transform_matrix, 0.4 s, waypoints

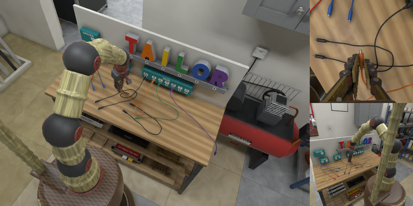R 567 115 116, 7 14 -99, 91 -42 1, 11. Base. Camera -144 -344 1164, 55 17 -82, 41 -91 9
matrix: 0.415 0.907 0.071 0.567 0.896 -0.422 0.141 0.115 0.158 0.006 -0.987 0.116; gripper: 0.011
base: 0.000 0.000 0.000

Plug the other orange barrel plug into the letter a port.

matrix: 0.839 0.518 0.169 0.629 0.510 -0.856 0.089 0.070 0.190 0.012 -0.982 0.166; gripper: 0.000
